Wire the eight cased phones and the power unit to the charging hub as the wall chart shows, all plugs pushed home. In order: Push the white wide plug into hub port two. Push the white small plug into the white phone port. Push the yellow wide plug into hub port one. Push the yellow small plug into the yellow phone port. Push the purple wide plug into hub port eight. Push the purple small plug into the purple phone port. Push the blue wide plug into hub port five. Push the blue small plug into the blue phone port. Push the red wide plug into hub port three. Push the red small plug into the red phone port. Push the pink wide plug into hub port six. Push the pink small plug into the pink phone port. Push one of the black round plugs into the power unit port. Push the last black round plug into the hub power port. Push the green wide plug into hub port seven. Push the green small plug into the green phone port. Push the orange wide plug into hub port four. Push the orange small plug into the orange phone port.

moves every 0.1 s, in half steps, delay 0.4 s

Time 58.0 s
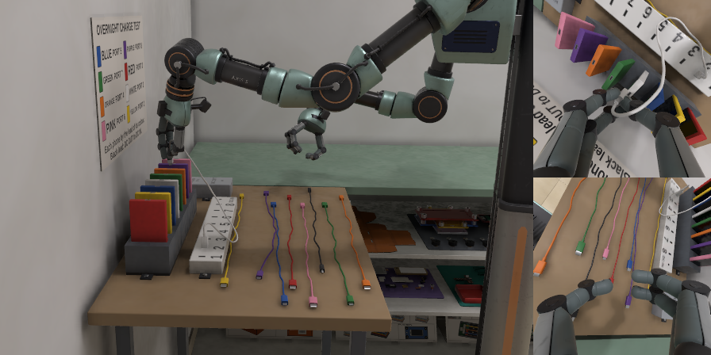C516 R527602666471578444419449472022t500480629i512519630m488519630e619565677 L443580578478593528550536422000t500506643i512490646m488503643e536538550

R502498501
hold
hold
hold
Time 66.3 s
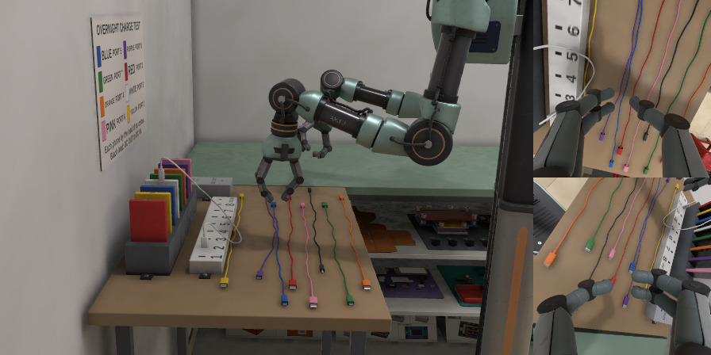C516 R531600666471579445425445462022t500480629i512519630m488519630e624565677 L507604579492599507599507515020t500519646i512482647m488482646e586565553

B493538539
B491548547
B490552551
B491547547
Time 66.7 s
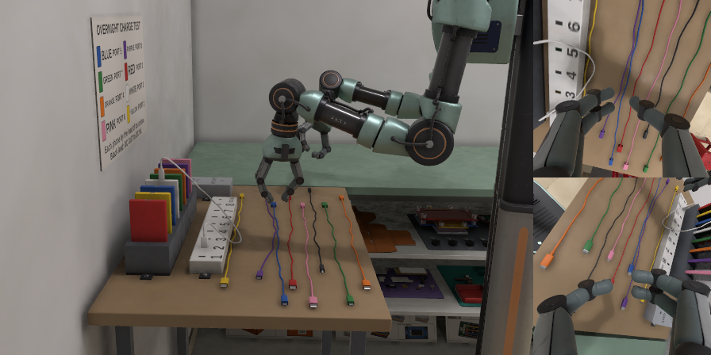C516 R530601663472578444426445461022t500480629i512519630m488519630e624565676 L507604576492599506598507516020t500519646i512482647m488482646e586565551

B493535536
B496519520
hold
hold
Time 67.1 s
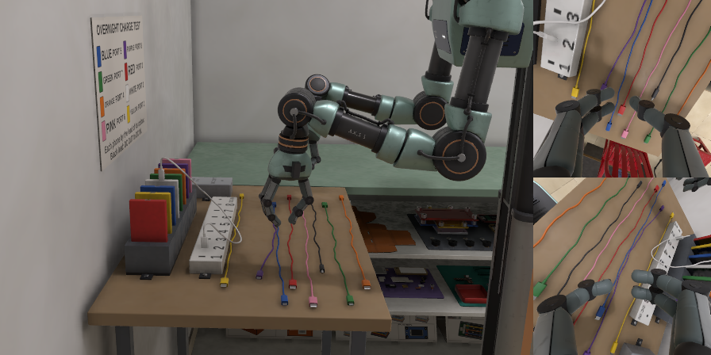C516 R521600625480579442433446450022t500480629i512519630m488519630e613565654 L511605535491599506595507530020t500519646i512482647m488482646e592565526

hold
hold
hold
hold
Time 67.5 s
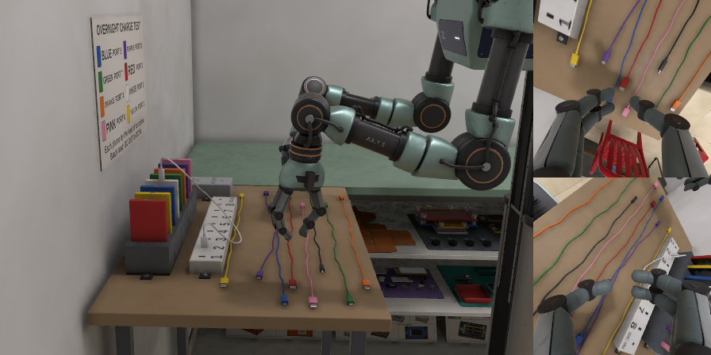C516 R520600613483579441435446447022t500480629i512519630m488519630e609565644 L515604523490599506593507535020t500519646i512482647m488482646e597565515

hold
hold
hold
hold
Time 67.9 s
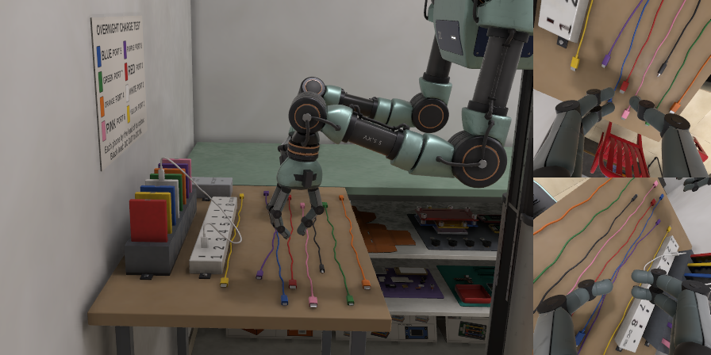C516 R520600613483579441435445447022t500480629i512519630m488519630e609565644 L514604523491599505593507535020t500519646i512482647m488482646e597565515

Rt500498503i500502503m500502503
Rt500488511i500513511m500514511
Rt500467518i500533517m500533517
Rt500456514i500542514m500542514
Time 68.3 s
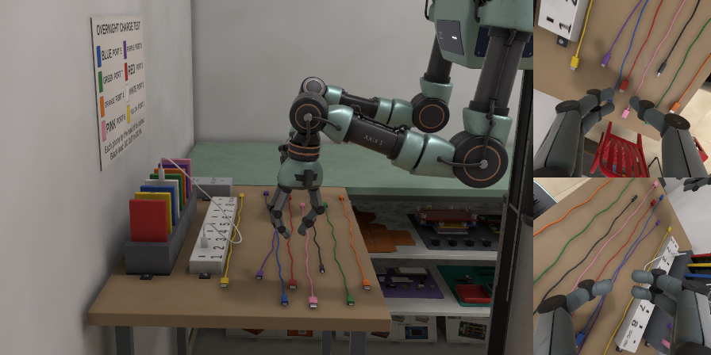C516 R520601614483578440435445447022t500480629i512519630m488519630e609565644 L514604524491599505593507535020t500519646i512482647m488482646e597565514

Rt500462505i500536505m500537505
Rt500476499m500521500
Rt500488498i500513498m500513498
R503498499
